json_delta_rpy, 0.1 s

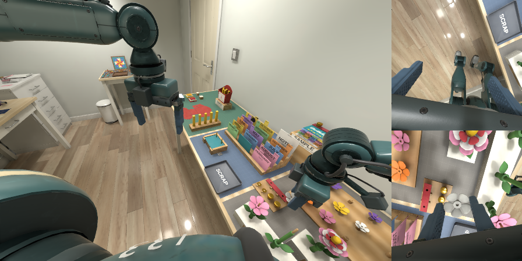R 376 -183 160, 0 -1 -100, -94 34 0, 43. L 353 222 341, 0 0 -100, 0 -100 0, 110. Base. Camera 111 29 550, 74 27 -62, 34 -94 0

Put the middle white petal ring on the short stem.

{"right": {"position": {"x": -9.1, "y": 17.1, "z": 5.1}, "rotation": {"roll": 0.0, "pitch": 0.0, "yaw": -1.7}, "grip": 0.38}}
